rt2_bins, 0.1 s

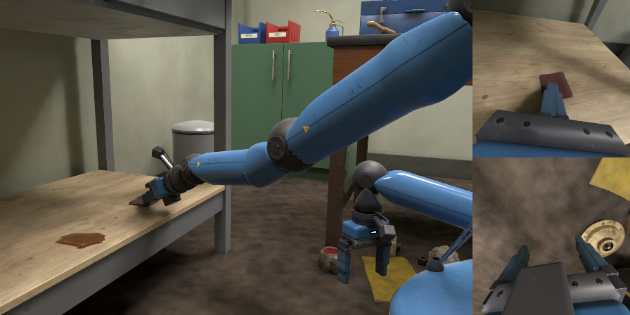R 432 90 158, 0 0 -100, 0 -100 0, 94. L 819 512 267, 76 42 -50, 49 -87 0, 0. Camera -259 666 590, 92 -35 -19, -36 -93 1

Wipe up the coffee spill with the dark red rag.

0 128 128 128 128 128 128 0 128 128 127 128 128 128 254
